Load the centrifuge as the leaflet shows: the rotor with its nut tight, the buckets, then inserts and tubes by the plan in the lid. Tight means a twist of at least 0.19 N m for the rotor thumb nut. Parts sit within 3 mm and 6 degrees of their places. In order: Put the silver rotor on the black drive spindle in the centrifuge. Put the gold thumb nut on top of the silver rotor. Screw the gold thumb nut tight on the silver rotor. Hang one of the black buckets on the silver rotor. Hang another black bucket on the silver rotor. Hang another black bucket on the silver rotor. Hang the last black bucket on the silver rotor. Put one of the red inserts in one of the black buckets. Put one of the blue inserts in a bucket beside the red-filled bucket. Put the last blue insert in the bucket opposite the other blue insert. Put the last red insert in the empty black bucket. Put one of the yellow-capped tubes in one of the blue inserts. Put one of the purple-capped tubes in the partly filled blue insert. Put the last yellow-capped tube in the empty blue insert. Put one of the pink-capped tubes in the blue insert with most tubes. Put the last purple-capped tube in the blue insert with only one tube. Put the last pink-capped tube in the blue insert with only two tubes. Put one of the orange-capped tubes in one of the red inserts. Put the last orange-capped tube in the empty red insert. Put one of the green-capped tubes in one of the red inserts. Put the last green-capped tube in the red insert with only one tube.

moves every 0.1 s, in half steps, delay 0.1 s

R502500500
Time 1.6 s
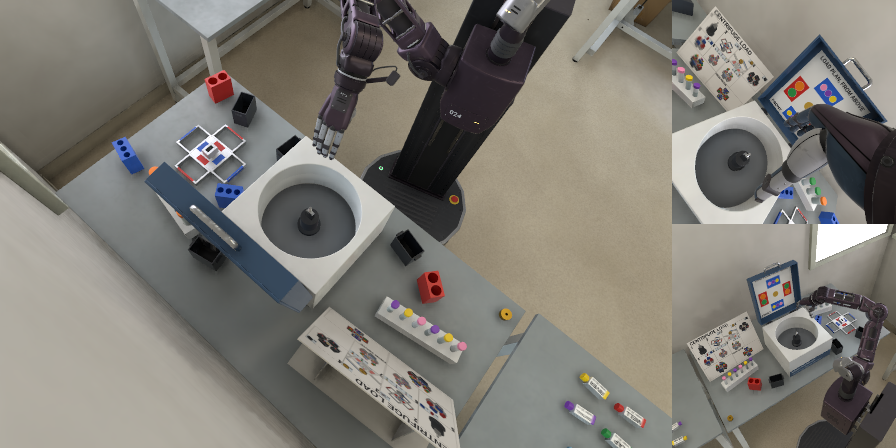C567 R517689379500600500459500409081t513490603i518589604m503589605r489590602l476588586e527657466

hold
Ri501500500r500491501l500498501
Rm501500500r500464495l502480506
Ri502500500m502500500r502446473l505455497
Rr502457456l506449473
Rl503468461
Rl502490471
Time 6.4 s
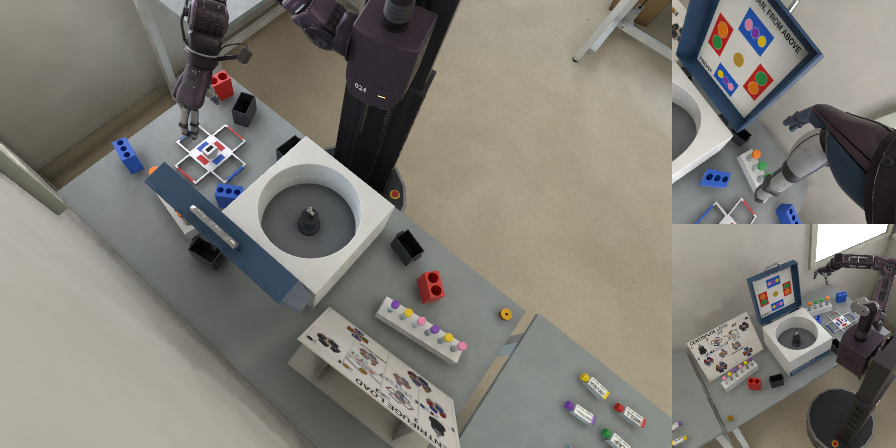C567 R444689387500600500457500410081t513489603i520589604m505589605r491534555l482532550e454646476

hold
R502508500t500510501i500487501m500489500
R500520502500498500500t500512501i500485501m500488500
R498538508500492500500t500513501i500488500m500488500
R495554514500486500500t500506501i500499500m500498500
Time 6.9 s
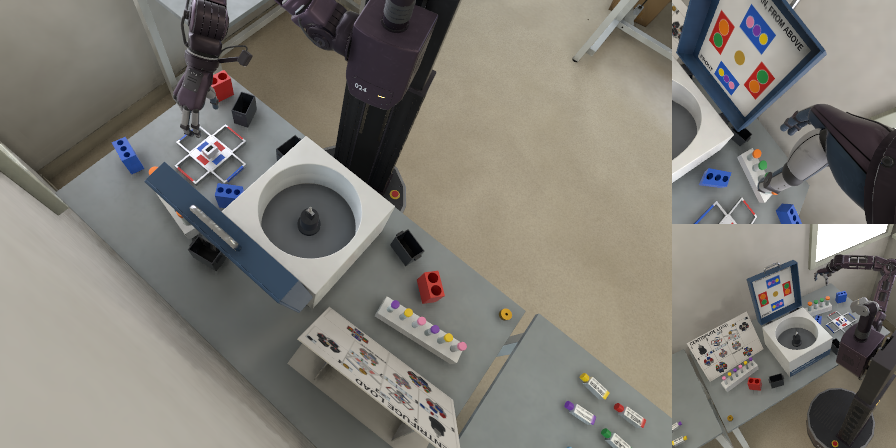C567 R444693388500600500458500409063t513501605i520575605m505578605r491534555l482532550e452648476

R491572524500476500500t501521499i499492500m500490499r500500498l500500498
R484584533500468500500t500506500i500496500m500497500r501500500l500500499
R482588539500460500500t501520498i500488500m500490499r500500499l500501498
R480588541500458500500t499491500i501504500m500502501r500500501l500500501
R482586541500458500500m500502500
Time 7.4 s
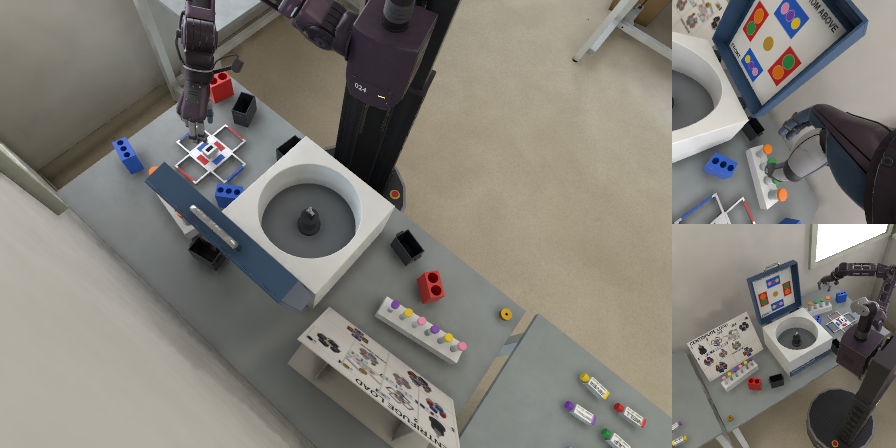C567 R440712395500600500484500401038t513518605i520567606m505569605r492534555l482533549e443666485

R482586541500458500500
R482586543500458500500
R480588543500458500500m500501500
R480590545500458502500
R480590545502458502500
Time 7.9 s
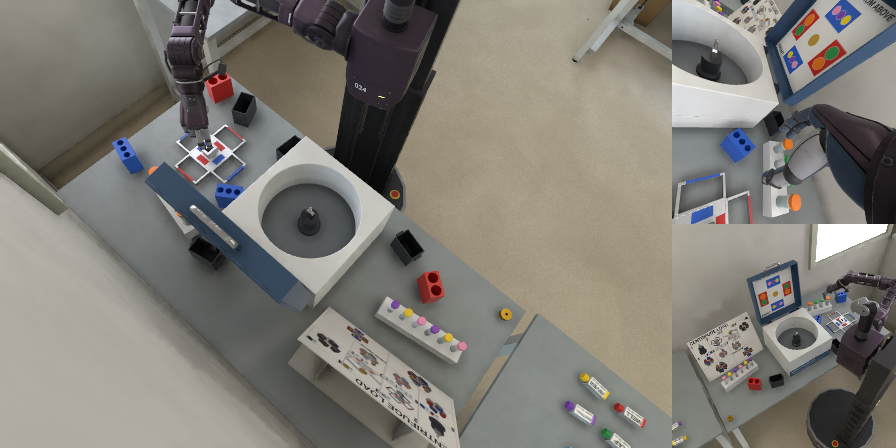C567 R435734406501600499520499402056t512505605i520574605m505574605r492534555l482533550e439691494

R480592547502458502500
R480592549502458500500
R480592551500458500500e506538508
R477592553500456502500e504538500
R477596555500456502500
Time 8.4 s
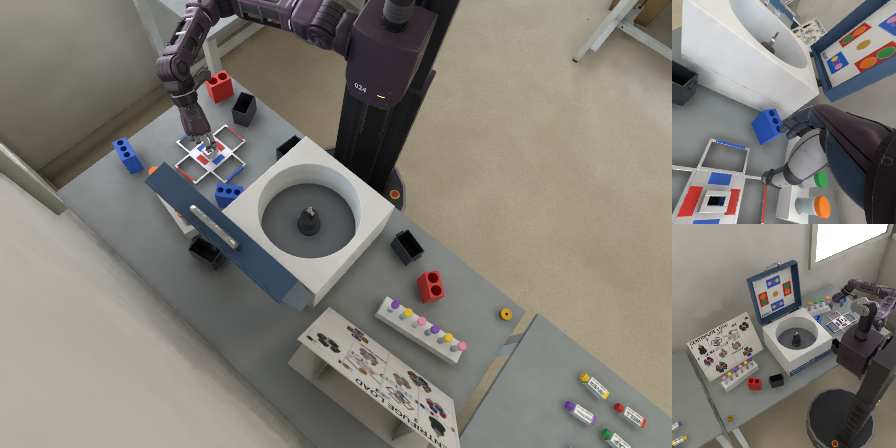C567 R429757418501600500553500415056t512505605i520574605m505574605r492534555l482533550e441705497

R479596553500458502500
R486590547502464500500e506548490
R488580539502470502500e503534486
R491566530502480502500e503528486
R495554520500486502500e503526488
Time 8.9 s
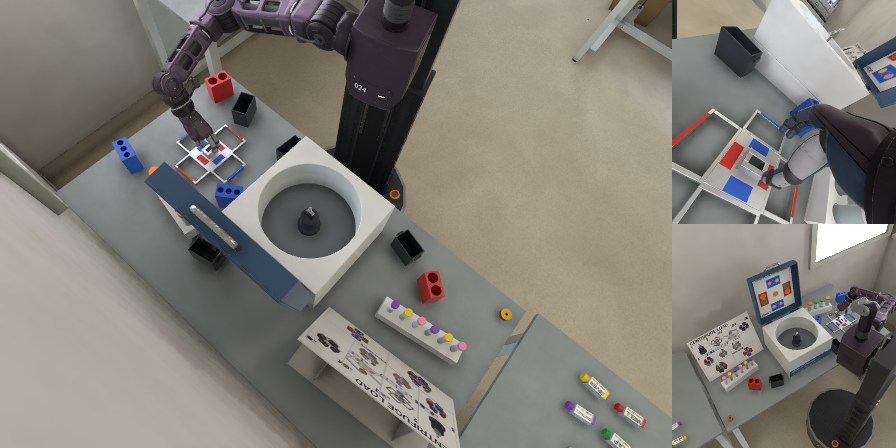C567 R425778429500600500574500433056t512505605i520574605m505574605r492534555l482533550e442716494

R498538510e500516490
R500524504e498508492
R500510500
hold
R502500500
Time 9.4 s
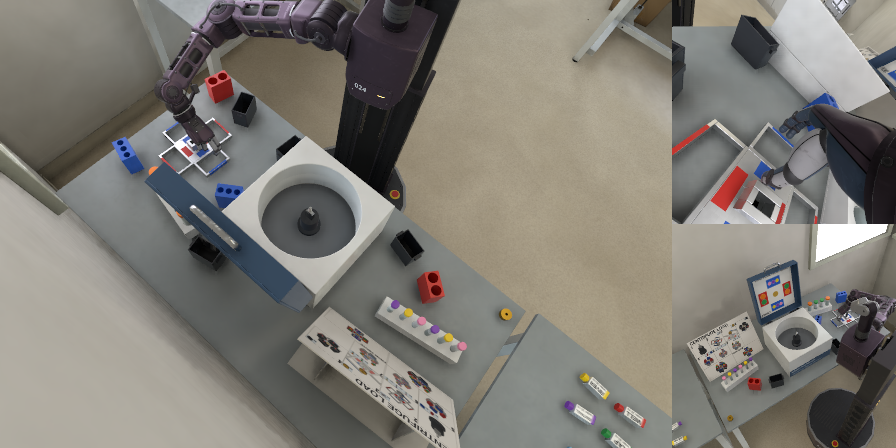C567 R424784431500600500576500435056t512505605i520574605m505574605r492534555l482533550e442719493

hold
hold
R498492500
R492484504
R477476511500506500500
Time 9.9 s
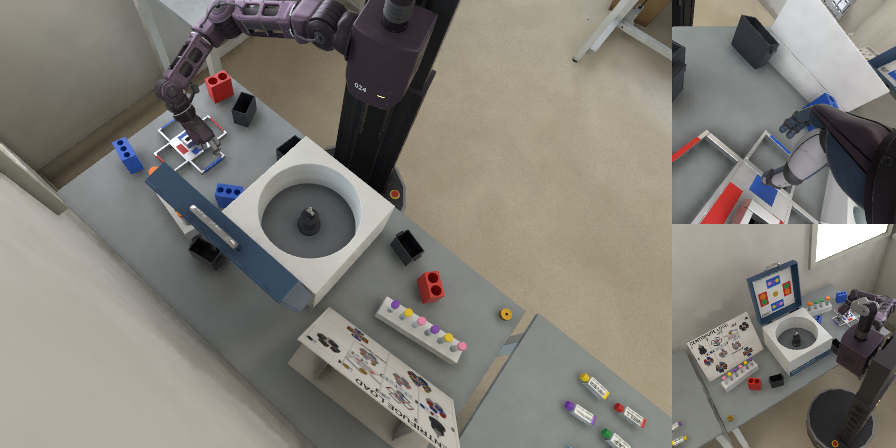C567 R424783431500600500576500435056t512505605i520574605m505574605r492534555l482533550e442718493

R463476520500510500500
R449486530500510500500e494486496
R440498533500508500500e491498482
R443510527e493512472
R455516518500500500500e496522466
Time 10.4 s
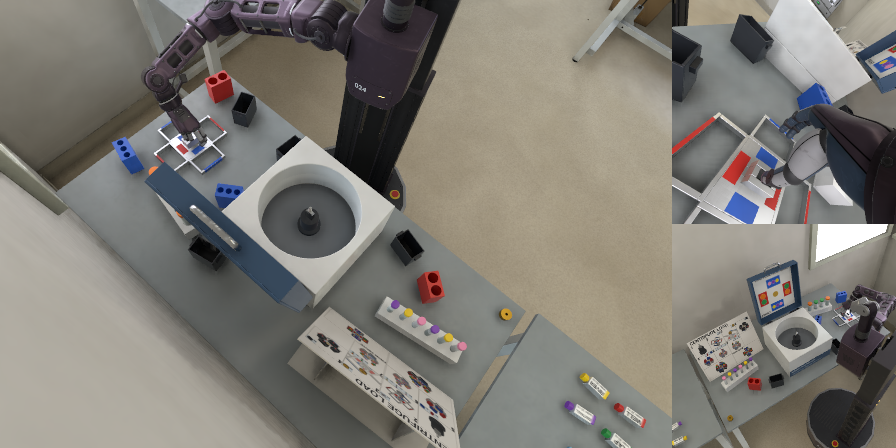C567 R412781437501600499572499430056t512505605i520574605m505574605r492534555l482533550e441716491

R473518511e497520472
R490514504502498502500e499514482
R498508502e496504490
hold
R502500500500500500500
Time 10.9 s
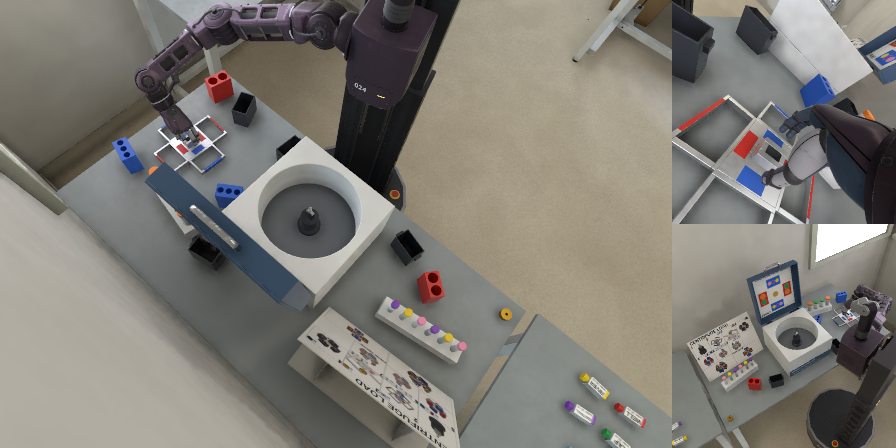C567 R408784439500600500573500431056t512505605i520574605m505574605r492534555l482533550e440718487

hold
hold
R502510498t500503500i500496500m500495500
R504522498
R504530498i500496500m500495500
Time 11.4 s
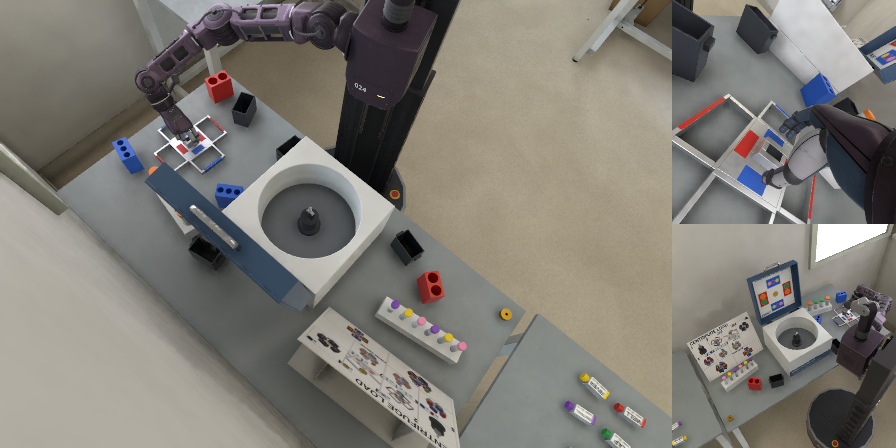C567 R408786439500600500573500431051t512507605i520571605m505570605r492534555l482533550e441720486

R502528498t500503500i500495500m500495500e501512484
R502520498t500503500i500495500m500495500e501504488
R502510500t500503500i500495500m500495500e498500492
Rt500504500i500495500m500495500
Ri500494500m500495500
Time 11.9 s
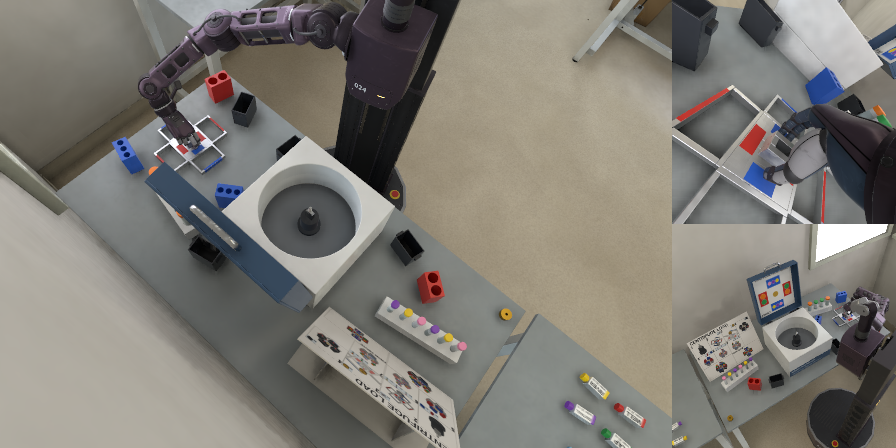C567 R408790439500600500573500431040t512511605i520564606m505563605r492534555l482533550e441721484

Rt500504500i500494500m500495500
Rt500505500i500494500m500495500
Rt500505500i500494500m500495500
Rt500505500i500499500m500499500
Rt500506500m500501500
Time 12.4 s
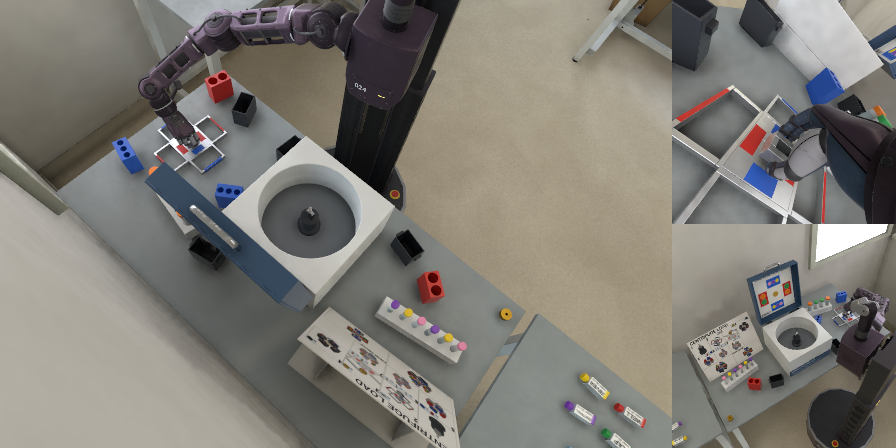C567 R408790438500600500573500431028t512517605i521557606m505557606r492534555l482533550e441721484

Rt500506500
Rt501506499i499494499m500495499
Rt501515496i498488497m500489496r500500498l501501498
R502498498t502524491i498483495m499485494
Rt503526490i498484495m499486494r500500497
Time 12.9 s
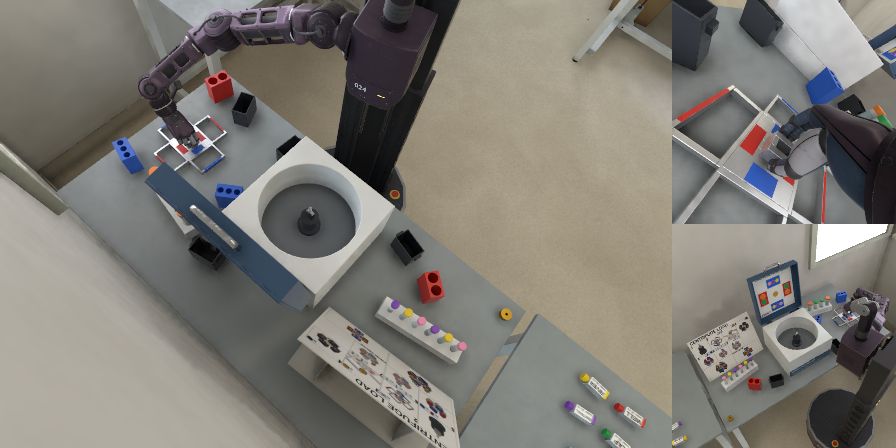C567 R408790438500600500573500431024t512520605i520556606m505556605r492534554l482533548e441721484

R500494500t503527490i498483495m499485494l500500498
R502488500r500500498
R502478500r500500498l500500498
R504466498r500500498l500500498
R502460500
R504458500t503528490m500487495r500500498l500501498
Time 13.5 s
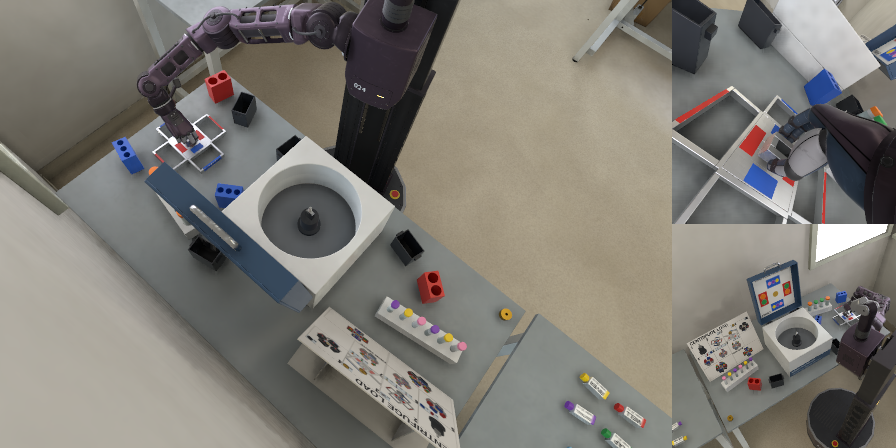C567 R408787438500600500573500431023t512519605i520555606m505556605r492534551l482533546e440718486

R502464500
R502474500
Ri497485495r500501498l500501499
R504492500
hold
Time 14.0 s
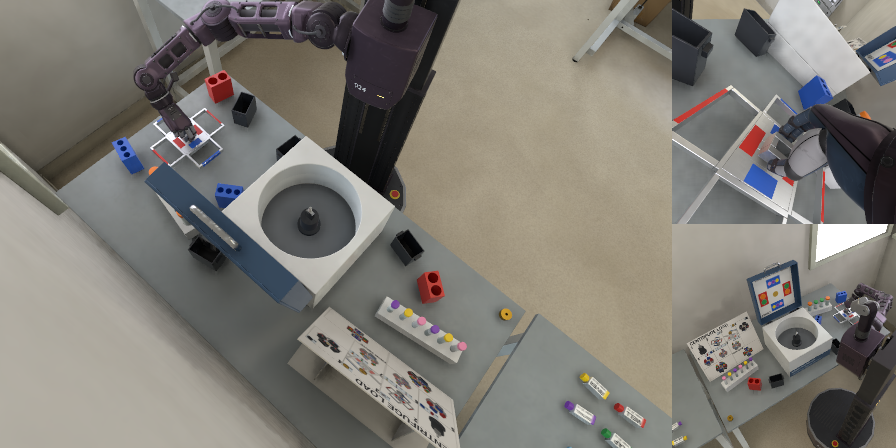C567 R408782439500600500573500431024t512520605i520556606m506556606r492534548l482535544e440715488

hold
Rr499501499l500500499
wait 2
R504494500
hold
R504492500
hold
R504494500
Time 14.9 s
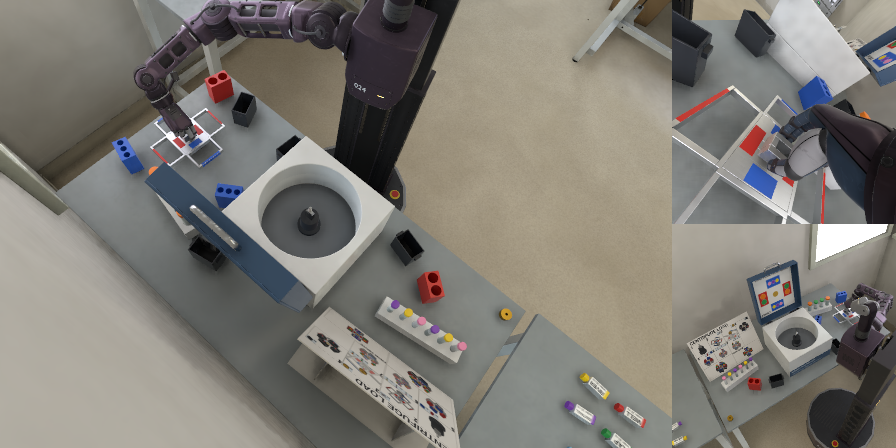C567 R408781439500600500573500431024t512520605i519556606m505556606r491535547l481535542e440715488

hold
R504490498
R504480498
R508466496500502502500
R514448493500504502500
R525430481500508500500
R540416468500514500500
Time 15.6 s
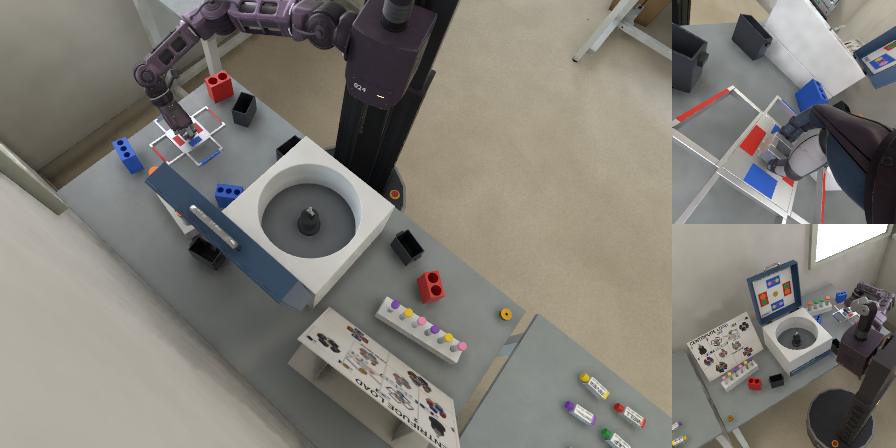C567 R409775437499600500571500430024t512520605i519556606m505556606r491535547l481535542e439708492

R554410455500520500500
R565410445500524500500
R573412437498526498500
R577420434498526498500e505462512
R579426430498528498500
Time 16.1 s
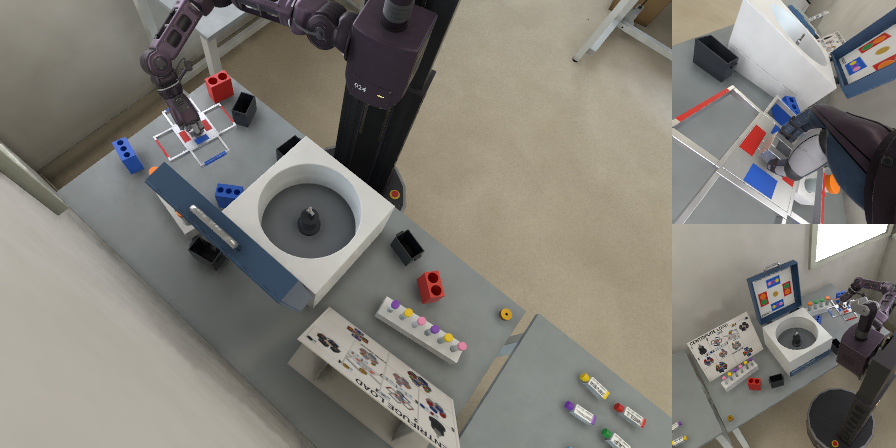C567 R423755425500600501558501419023t512520605i519556606m505556606r491535547l481535542e440692497

R582432428498530500500
R584438426498532500500
R590442424498532500500
R590448424498534498500
R592454422498538498500
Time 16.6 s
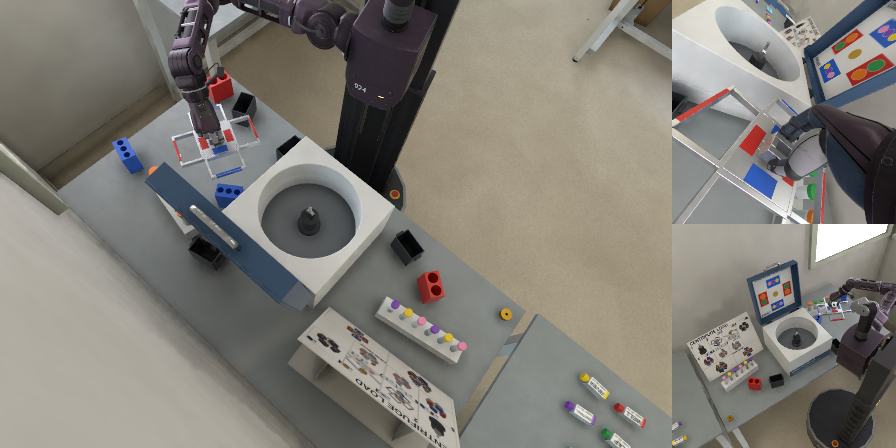C567 R443741408499600500536501407023t512520605i519556606m505556606r491535547l481535542e439700493

R592460422498542498500e486592407
R594462422500542500500e487560389
R593468428500542500500t502528490i499485495m499486494r500501500e489526385
R589474434498540500500e491486391
R585480440498540500500e491446399
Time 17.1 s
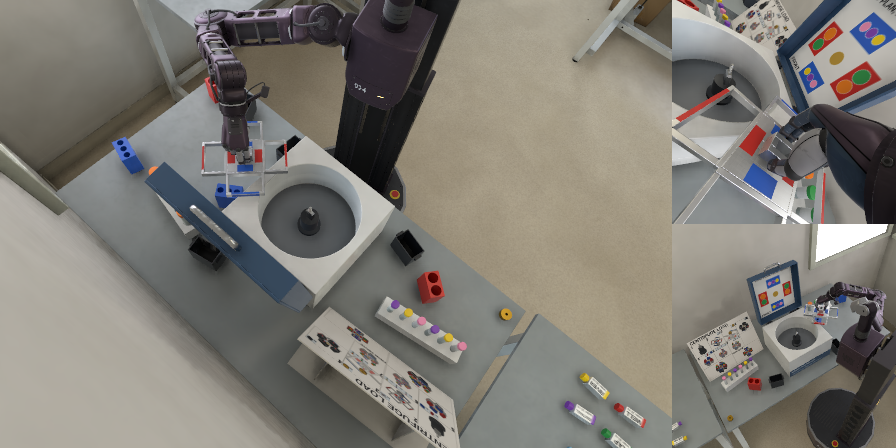C567 R465733390500600500503500400023t512520605i520555606m505556606r491536547l481535542e436713467

R583484444498538500500e497406400
R583486446498540500500
R585490446498542498500
R583496448500542500500e548366382
R580500452500544500500e570366383
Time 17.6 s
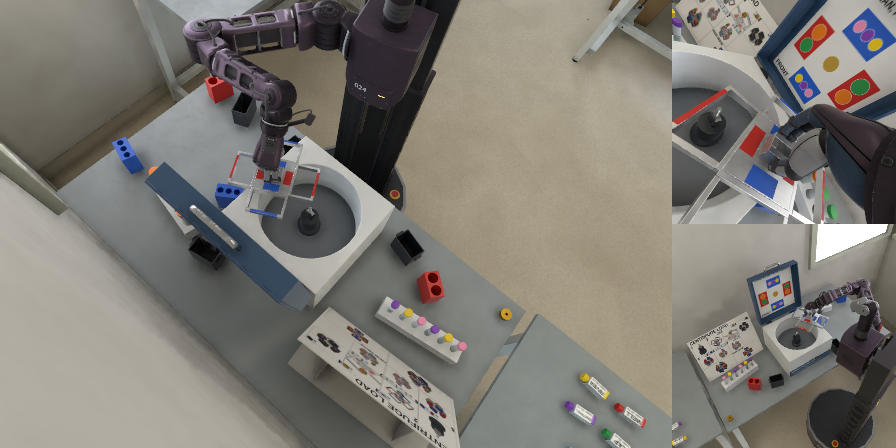C567 R485732376500600499470500405023t511520605i521555606m505556606r491536547l481535542e441687439

R574504455500542502500e585386392
R568508461498540500500e589416406
R560512467498534500500e586442420
R547518476498526500500e573464439
R537520484500520500500e560476453
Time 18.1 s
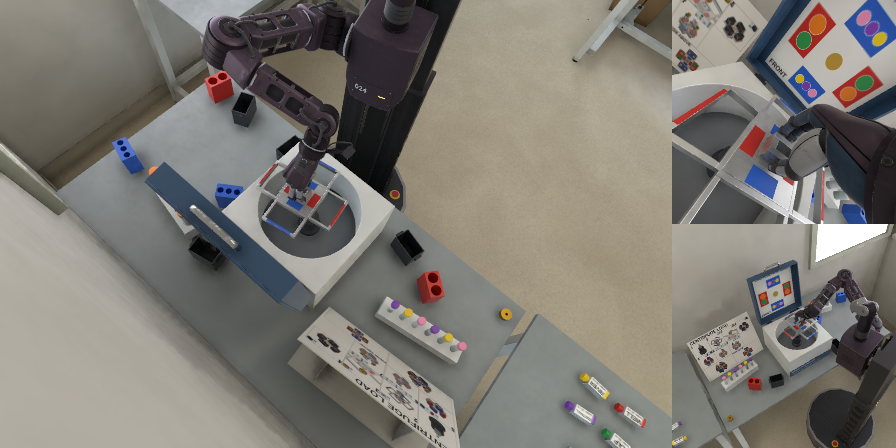C567 R501735366499600499441499419023t511520605i521555606m505556606r491536547l481535542e461668417

R522518491500512500500e541486470
R512512497500506500500e525488485
R506506500e510494494
Re504498498
Rt504528490
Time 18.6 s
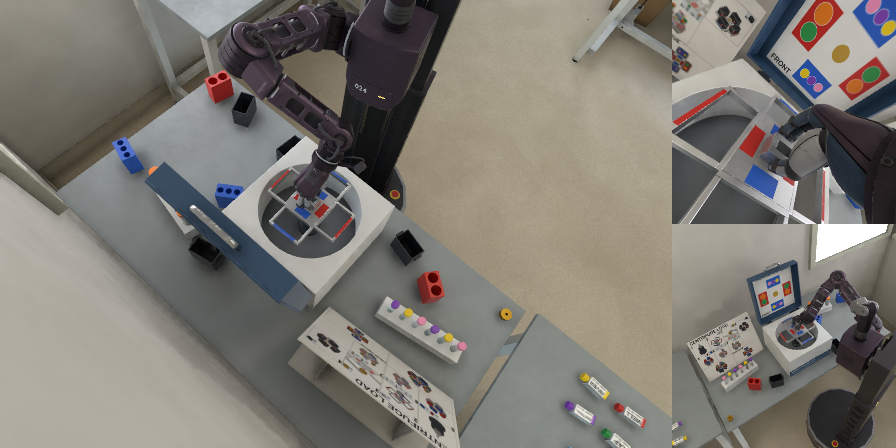C567 R505739364499600499435499424023t511520605i521555606m505556606r491536547l481535542e467666413

hold
hold
R502496502500502502500
R502500500500506504500e516490493
R502504498500508504500e522486491
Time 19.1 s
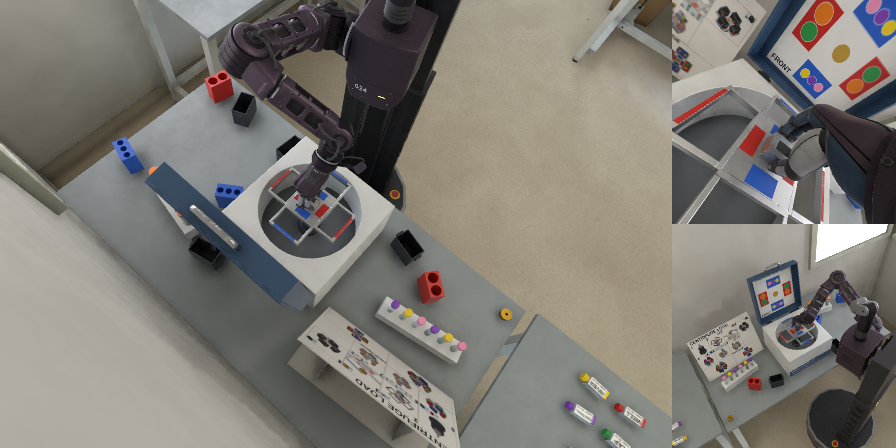C567 R504740364499600499435499424023t512520605i521555606m505556606r491536547l481535542e468666412

R504506498e520486493
R504506500500502500500e514488497
R504506502e512490497
R502508502e512490497
R502508502e514490497
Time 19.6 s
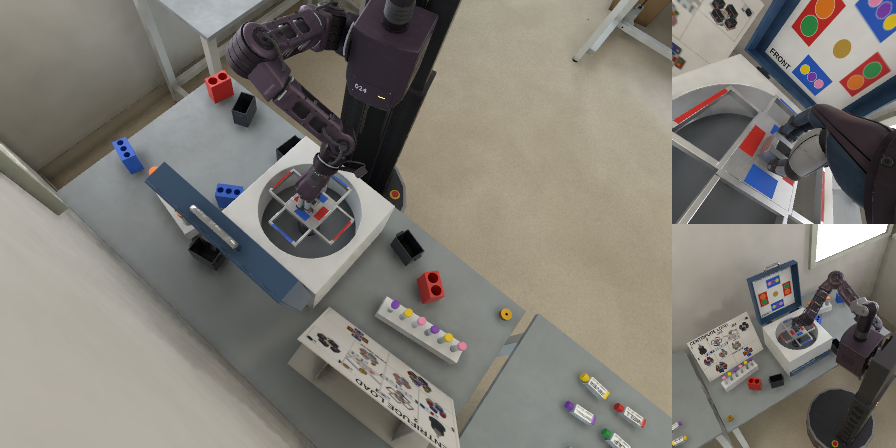C567 R505742364498600500432498426023t512520605i521555606m505556606r491536547l481535542e472663410

R502506502e508494498
R504506502e506500496
R502508502e504506494
R502508500e504508494
R502508500e502508496
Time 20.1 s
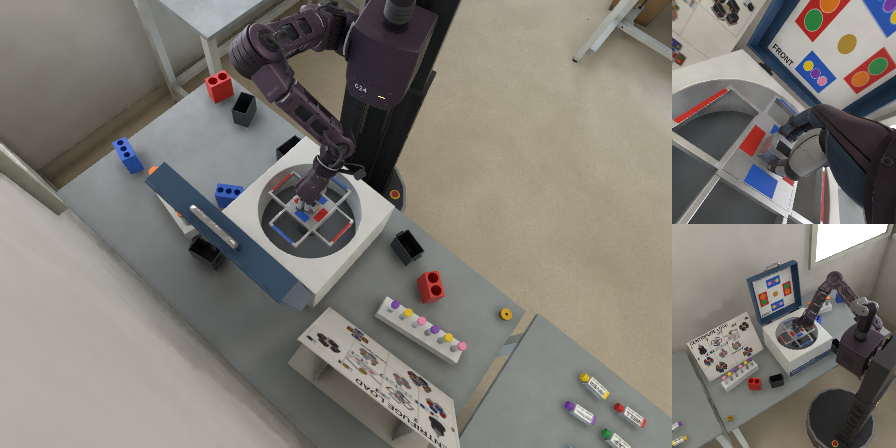C567 R504746364498600500433498426023t512520605i521555606m505556606r491536547l481535542e473664409

R504508502e502508496
R504508504e500508496
R502506502e502506496
R502508502e502504496
R502496502
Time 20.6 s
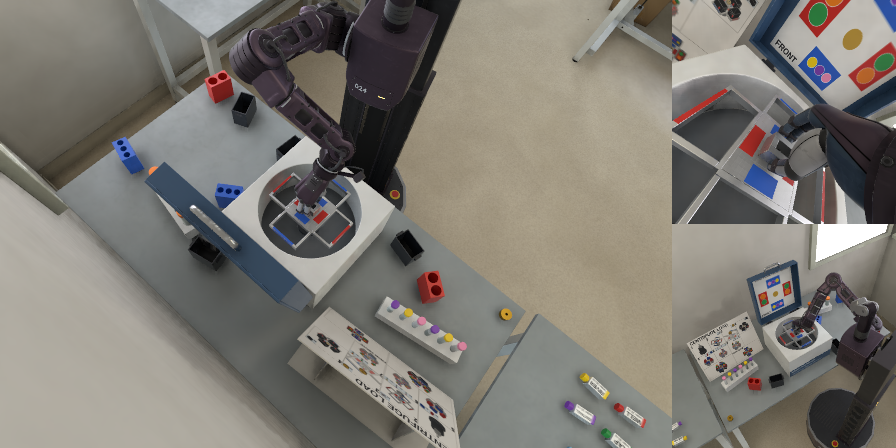C567 R505748364498600499432498426023t512520605i521555606m505556606r491536547l481535542e473666408

hold
hold
hold
Rt505528490
hold
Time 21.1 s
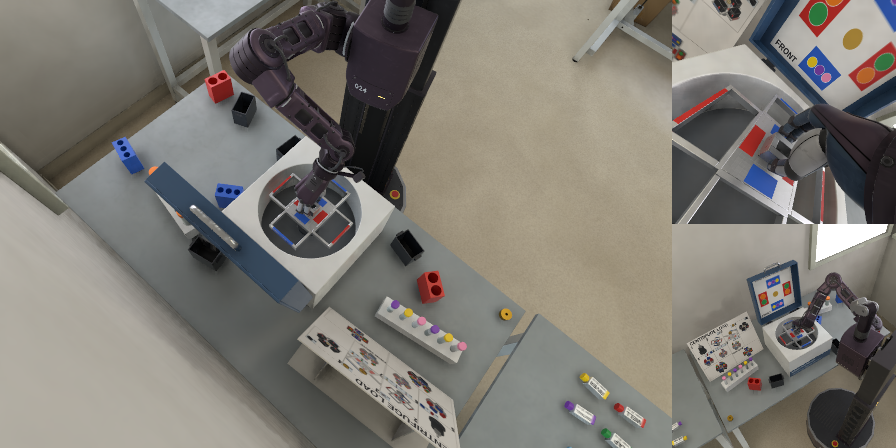C567 R504748364498600499433498426023t512520605i521555606m505556606r491536547l481535542e473665408

hold
hold
R502500500
R502502500
R504504502
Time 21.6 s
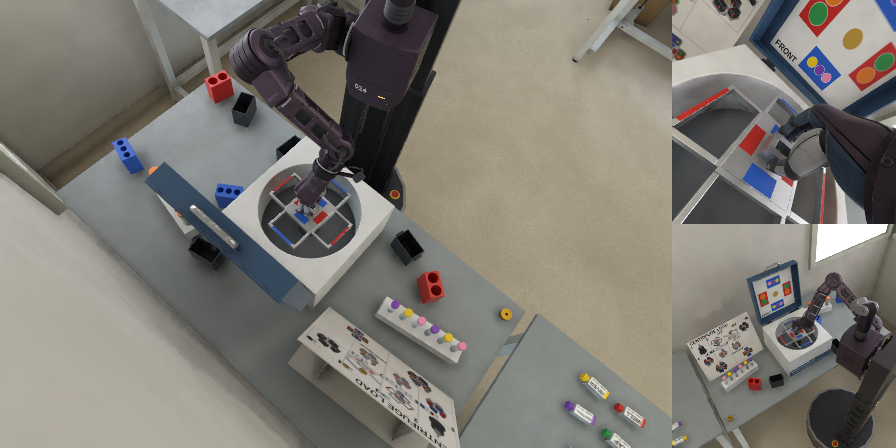C567 R504749364498600499433498426023t513519605i521555606m505555606r491536547l481535542e473666408

R504502502
R504502502
R504502502t502528490
R504502502
R504502502
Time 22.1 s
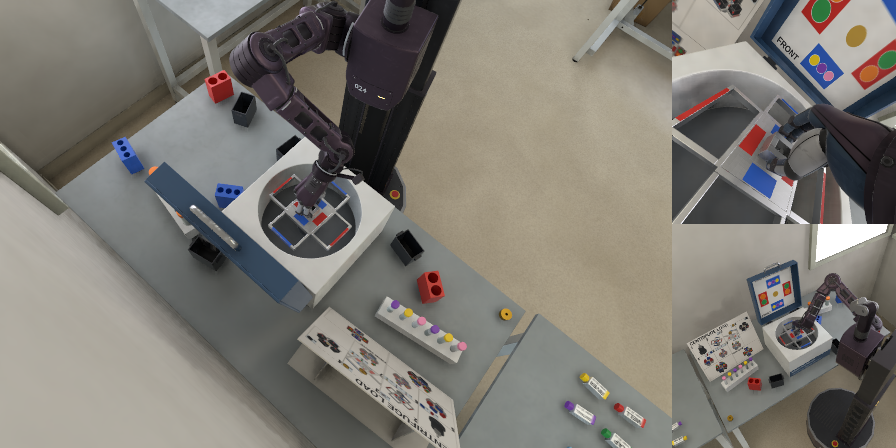C567 R504750363498600499433498426023t513519605i521555606m505556606r491536547l481535542e473667407

R504502502
R504502502
R502502502
R502502502
R502502502
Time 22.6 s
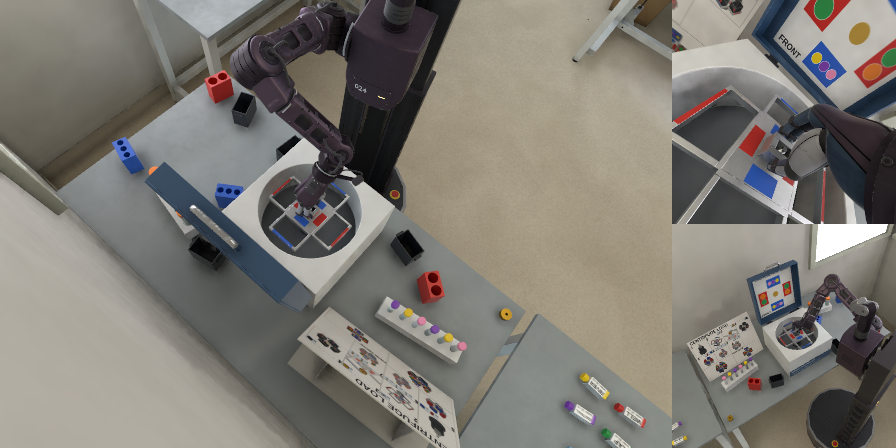C567 R504752363498600499433498426023t512519605i521555606m505556606r491536547l481535542e473668407

R504502502
R504502502
R504504502
R504504502
R502502502
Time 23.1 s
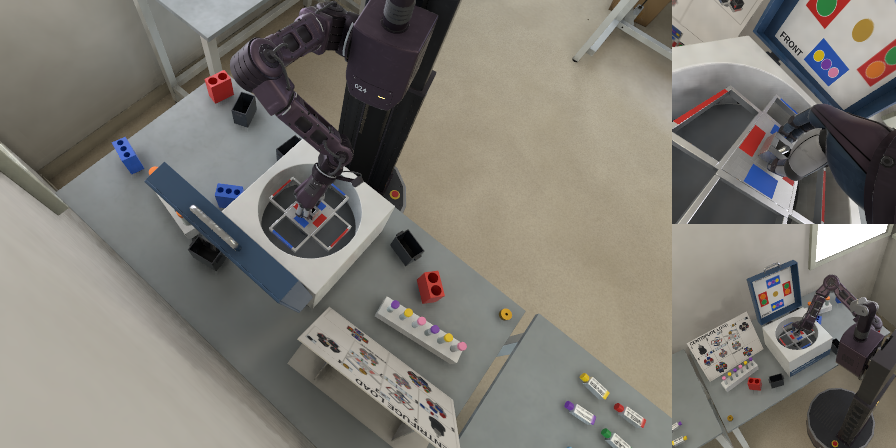C567 R504754363498600499433498426023t512520605i521555606m505556606r491536547l481535542e473670406

R502502502
R502502502
R504502502
R504502502
R504502502
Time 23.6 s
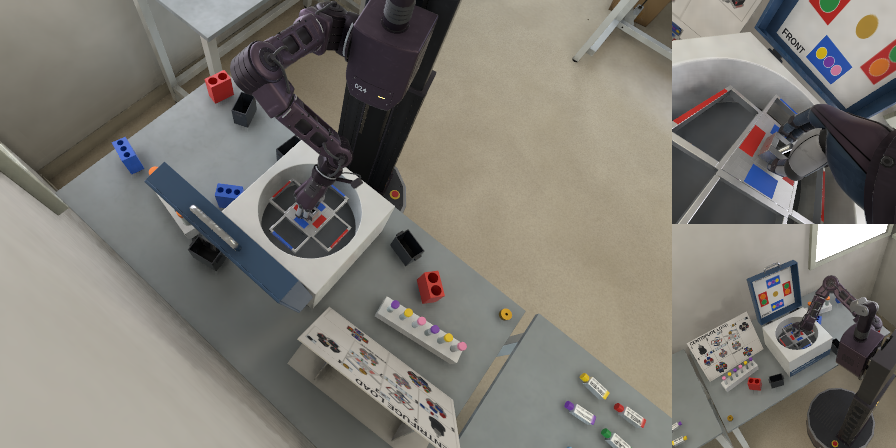C567 R504755363498600500433498426023t512520605i521555606m505556606r491536547l481535542e473671406

R502502502
R502502502
R502502502
R504504502
hold
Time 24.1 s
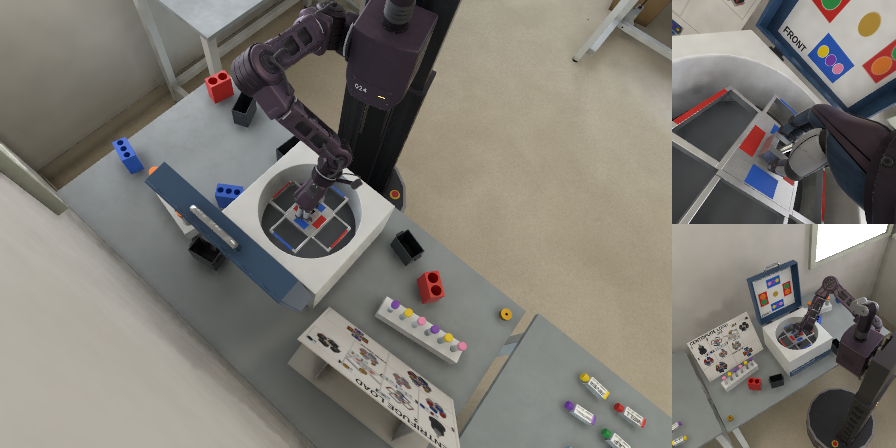C567 R504757363498600499433498426023t512520605i521555606m505556606r491536547l481535542e473672405

R504502502
R502500502t505527490i497484494m500486493
R502498502
R504498504
R506496502
R506494500
R506496500
R506494500
R504492500
R504496498
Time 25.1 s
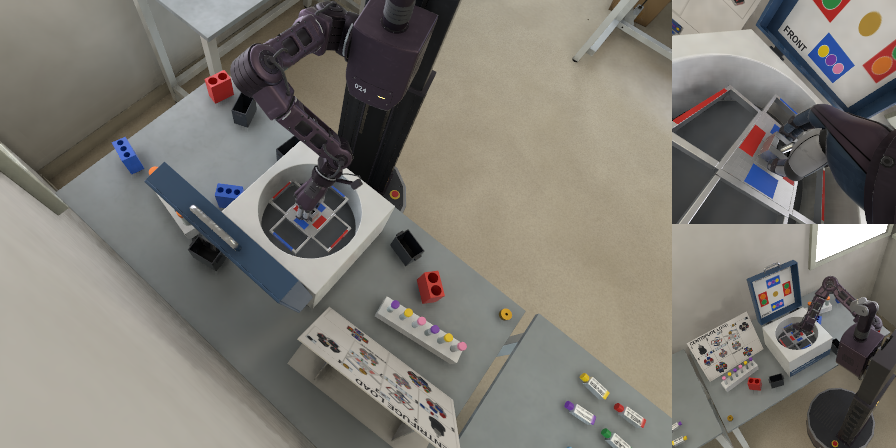C567 R504756363498600500433498426023t512520604i520555606m506556605r491536547l481535542e473672405

R504498498
R504500500
R502502500
hold
R504502498
R502500500
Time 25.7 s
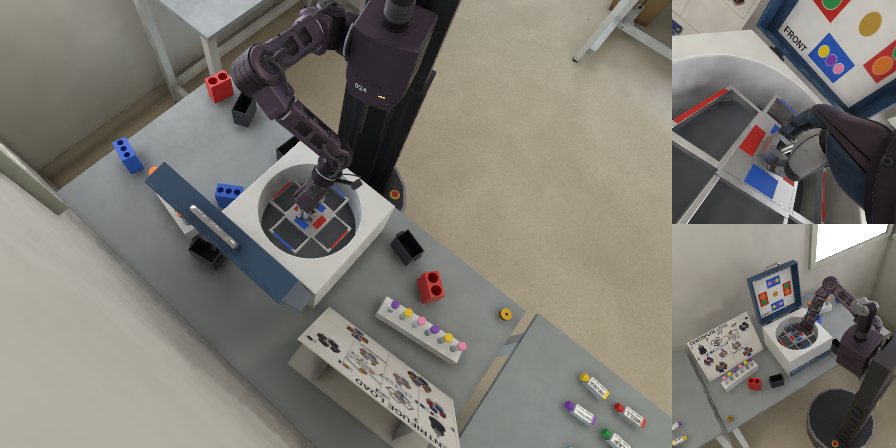C567 R504757363498600499432498426023t512519604i520555605m506555605r491536547l481535542e473672405

R500496502
R500498502
R502500502
Ri498485495
R502502502
hold
R500500504
R502498502
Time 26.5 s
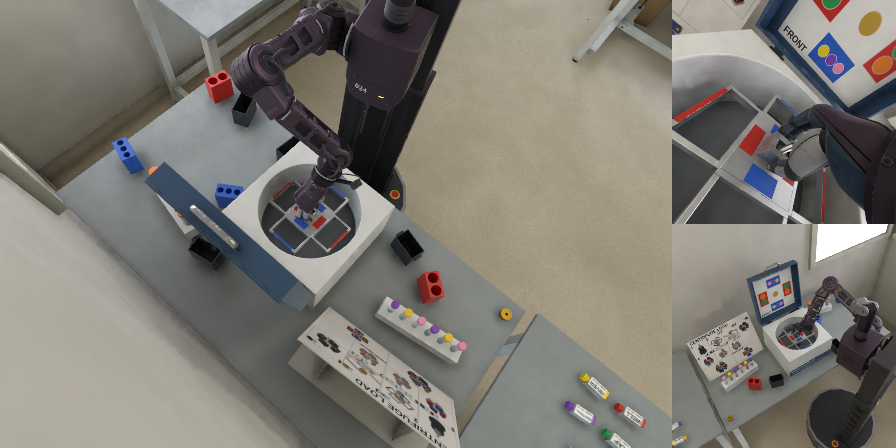C567 R504757363498600499433498426023t513519604i521555606m506555605r491536547l481535542e473672406

R504500502
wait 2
R502500500
R504500502
R506498504
R506496506
hold
R508494502
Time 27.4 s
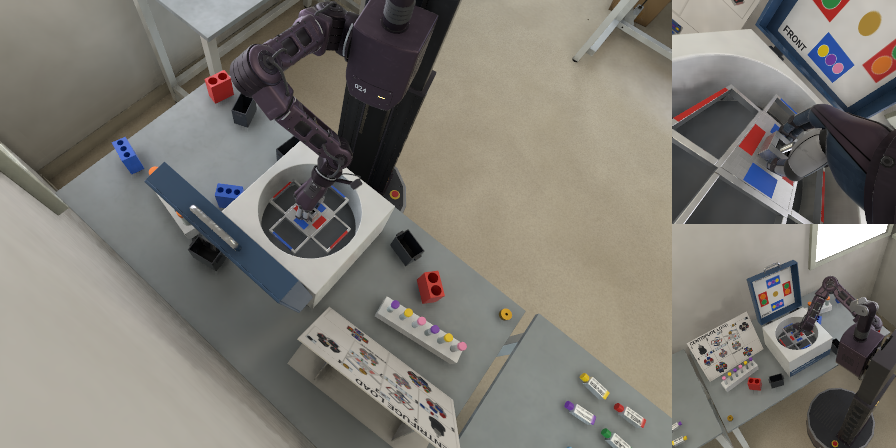C567 R504757364498600499432498426023t513520604i521556606m506556605r491536547l481535542e473672406

R506496500
R506498500
R504500500
hold
R504500500
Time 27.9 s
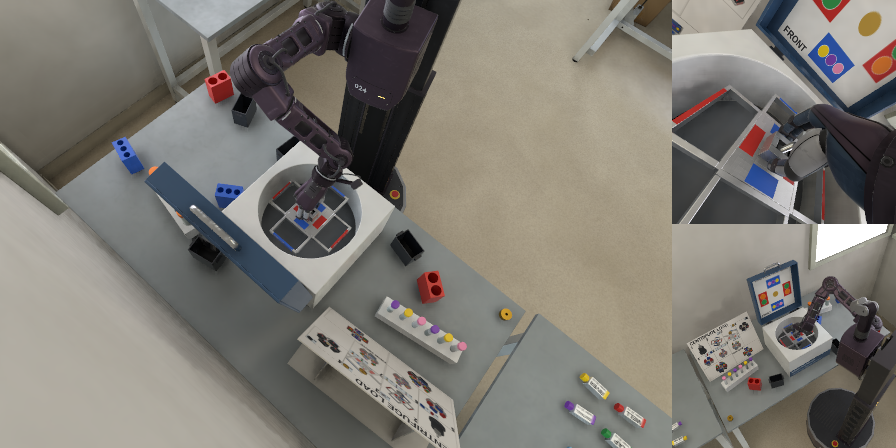C567 R504757364498600499433498426023t513520604i521556606m506556605r491536547l481535542e473672405

R506500500
R508498500
hold
R508496498
R508494498
R504496498
hold
